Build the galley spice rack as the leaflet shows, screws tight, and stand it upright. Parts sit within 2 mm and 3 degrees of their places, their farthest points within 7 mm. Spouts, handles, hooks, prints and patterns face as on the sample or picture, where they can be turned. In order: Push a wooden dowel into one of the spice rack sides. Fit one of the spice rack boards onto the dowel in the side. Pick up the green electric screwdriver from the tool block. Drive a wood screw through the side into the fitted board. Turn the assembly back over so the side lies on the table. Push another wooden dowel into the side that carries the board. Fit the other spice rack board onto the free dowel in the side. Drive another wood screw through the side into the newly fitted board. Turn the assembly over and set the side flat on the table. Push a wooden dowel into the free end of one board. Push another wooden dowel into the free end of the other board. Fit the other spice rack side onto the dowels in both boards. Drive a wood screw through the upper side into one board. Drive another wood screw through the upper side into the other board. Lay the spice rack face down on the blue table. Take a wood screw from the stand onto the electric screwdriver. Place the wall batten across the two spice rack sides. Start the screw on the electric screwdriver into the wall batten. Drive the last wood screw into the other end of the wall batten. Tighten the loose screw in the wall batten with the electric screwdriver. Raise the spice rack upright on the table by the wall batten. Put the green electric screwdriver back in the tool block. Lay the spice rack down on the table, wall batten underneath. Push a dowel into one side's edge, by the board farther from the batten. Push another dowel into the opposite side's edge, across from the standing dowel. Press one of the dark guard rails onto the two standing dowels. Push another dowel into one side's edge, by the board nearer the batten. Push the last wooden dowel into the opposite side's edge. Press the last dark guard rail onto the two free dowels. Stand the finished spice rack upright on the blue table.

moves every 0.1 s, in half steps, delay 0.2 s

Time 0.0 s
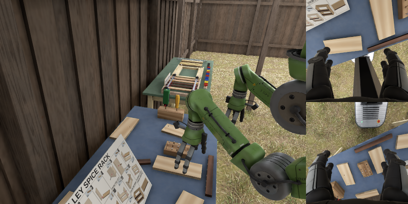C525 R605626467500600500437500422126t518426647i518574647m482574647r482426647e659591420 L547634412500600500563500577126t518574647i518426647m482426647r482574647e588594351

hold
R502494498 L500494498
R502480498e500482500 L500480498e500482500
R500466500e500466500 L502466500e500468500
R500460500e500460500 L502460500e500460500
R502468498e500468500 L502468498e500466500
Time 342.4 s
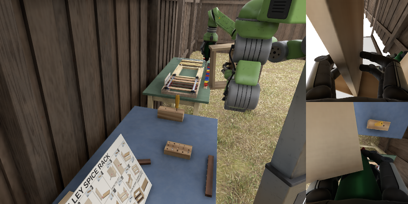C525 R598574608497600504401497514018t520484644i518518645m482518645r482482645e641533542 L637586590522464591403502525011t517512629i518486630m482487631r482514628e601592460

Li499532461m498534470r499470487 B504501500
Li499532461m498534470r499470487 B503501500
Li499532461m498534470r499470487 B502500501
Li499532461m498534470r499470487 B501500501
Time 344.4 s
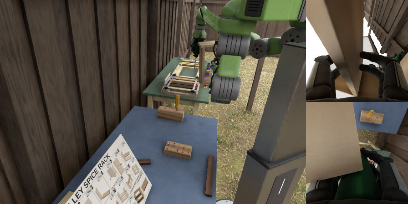C525 R584572625497600505401496511018t520484644i518518645m482518645r482482645e627533563 L623585609520464591402502522011t517512629i518486630m482487631r482514628e589592480

Li499532461m497534471r499470487
Li499532461m497534470r499470486
Li499532461m497534470r499470486
R505492488502500500500 L503490492500500500500i499532461m497534470r499470486
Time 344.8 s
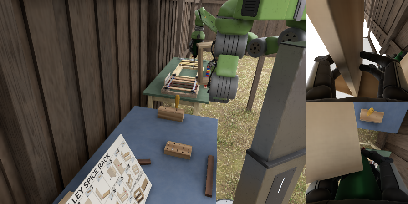C525 R582574629497600503401497511018t520484644i518518645m482518645r482482645e627533564 L621586612520465591402502522011t517512629i518486630m482487631r482514628e589592480

L500494498500500500500i499532461m497534470r499470486
Li499532462m496534471r498470486
Lt503479481i499532462m496534471r498469485
Li499532462m496534471r498469485
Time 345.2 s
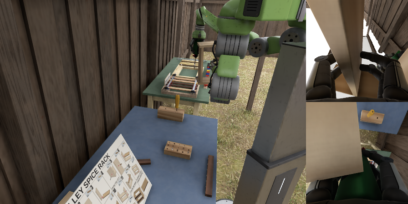C525 R583573627498600503401497511018t520484644i518518645m482518645r482482645e627532564 L621586610517462591402503520010t517513629i518487629m482487631r482514629e589592480

Li499532462m496534472r498469485
Li499532462m496534472r498469485
Li499532462m496534472r498469485
Li499532462m496534472r498469485
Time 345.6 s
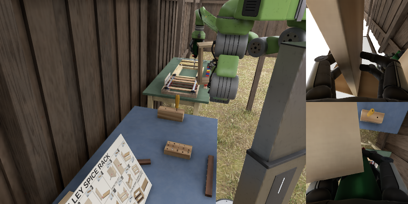C525 R583574628498600503401497511018t520484644i518518645m482518645r482482645e627532564 L621586611517463591402503520010t516513629i518487629m482487631r482514629e589592480

Li499532462m496534472r498469485
Li499532462m496534472r498469485
L496494494498502504500t503479481i499532462m496534472r498469485
L482500479498498506500i499532462m496534472r498469485
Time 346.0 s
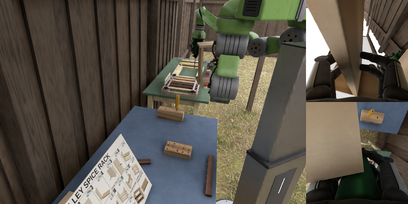C525 R583573628498600503401497511018t520484644i518518645m482518645r482482645e627532564 L621586610517463591402503520010t516513629i518487629m482487631r482514629e589592480

L469510462499492508500i499532463m496533472r498469485
L456520447499486510500i499531463m496533472r498468483
L443528434501480512500i499531464m496532473r498467480
L434534425501476512500i499530466m495531473r498466477
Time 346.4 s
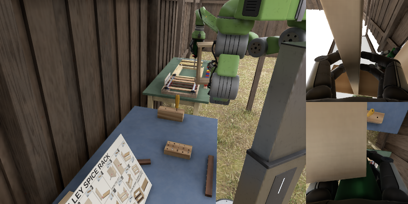C525 R583574628498600503401497511018t520484644i518518645m482518645r482482645e627532564 L617588607514463592401501516010t517513629i518488628m482488631r482514632e588593476

L430536423503474512500i499530466m495531473r498466476
L428540423501472514500i499530466m495531473r498466476
L426540425501472514500i499530466m495531473r498466476
L426540425499472512500i499530466m495531473r498466476
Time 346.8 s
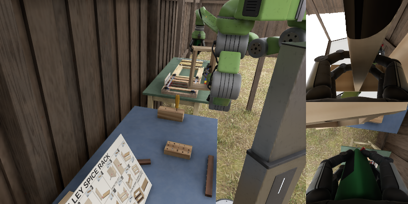C525 R582574628497600504401497511018t520484644i518518645m482518645r482482645e627533564 L604595593502462593400495500010t517514629i518488626m482489631r482514634e584595463

L424540428499472510500i499530466m495531473r498466476
L422540428497470512500i499530466m495531473r498466476
L422542430497470510500i499530466m495531473r498466476
L423542432495472510500i499530466m495531473r498466476
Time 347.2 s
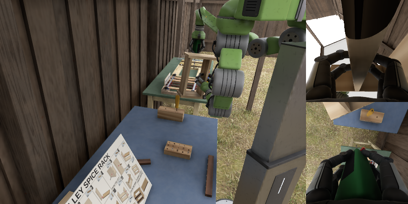C525 R582574628497600504401497511018t520484644i518518645m482518645r482482645e627533564 L588604578487463592403488481010t517514629i518488626m482489631r482514634e581595451

L421546434493472511500i499530466m495531473r498466476
L419546438493470511500i499530466m495531473r498466476
L419550442493468511500i499530466m495531474r498466476
L418550448493468511500i499530466m495531473r498466476
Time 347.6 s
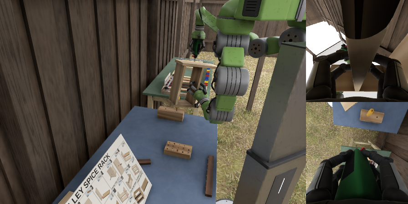C525 R582574628497600504401497511018t520484644i518518645m482518645r482482645e627533564 L571613564471464589409481462010t517514629i518488626m482489631r482514634e580596443

L415554458491468511500i499530466m495531474r498466476
L410556471489468511500i499530466m495531474r497466476
L407552487487470513500i499530466m495531474r497466476
L404548503487472511500i499530466m495531474r497466476
